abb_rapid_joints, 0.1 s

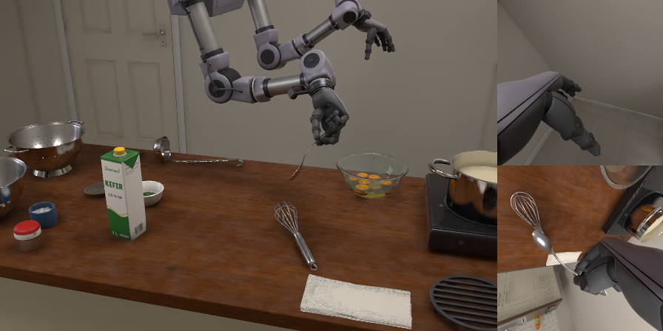R joints 16 2 89 -41 -76 -68, 521 -452 258, 4 -97 -22, 65 19 -74, 0, tips 15 43 123, 21 55 125, 5 52 123, -12 43 56, -28 40 50. L joints 16 -10 112 -39 -90 46, 515 310 315, 22 0 -98, -54 -83 -12, 96, tips 15 12 123, 26 -105 124, 5 -106 125, -16 -106 122, -40 -102 103. Torso joints 705. Base. Camera 844 -1605 715, -37 84 -41, 92 40 -1
T_ROB_R: MoveAbsJ [15.7,2.4,89.3,-40.6,-75.9,-68.4], vmax, fine, tool0;
T_ROB_R: g_MoveTo 0.0;
T_ROB_R: Set_thumb [15.0,42.7,122.8];
T_ROB_R: Set_index [21.1,55.0,124.9];
T_ROB_R: Set_middle [5.0,52.5,123.0];
T_ROB_R: Set_ring [-11.8,43.0,56.1];
T_ROB_R: Set_little [-27.7,40.1,50.4];
T_ROB_L: MoveAbsJ [16.0,-10.1,112.1,-39.3,-90.1,45.7], vmax, fine, tool0;
T_ROB_L: g_MoveTo 96.0;
T_ROB_L: Set_thumb [15.0,12.0,123.1];
T_ROB_L: Set_index [25.9,-105.4,124.4];
T_ROB_L: Set_middle [5.0,-106.2,125.3];
T_ROB_L: Set_ring [-16.1,-106.4,121.7];
T_ROB_L: Set_little [-39.7,-102.0,103.2];
Set_torso [705.4];
Set_base [0.0,0.0,0.0];

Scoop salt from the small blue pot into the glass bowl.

T_ROB_R: MoveAbsJ [14.8,-0.3,90.9,-42.3,-70.9,-69.1], vmax, fine, tool0;
T_ROB_R: Set_thumb [18.2,69.4,109.3];
T_ROB_R: Set_index [19.6,36.7,116.4];
T_ROB_R: Set_middle [5.0,40.8,116.4];
T_ROB_R: Set_ring [-11.6,42.2,56.6];
T_ROB_R: Set_little [-27.7,40.2,50.3];
T_ROB_L: MoveAbsJ [16.0,-10.1,112.1,-39.2,-90.1,45.7], vmax, fine, tool0;
Set_base [0.2,0.0,0.0];
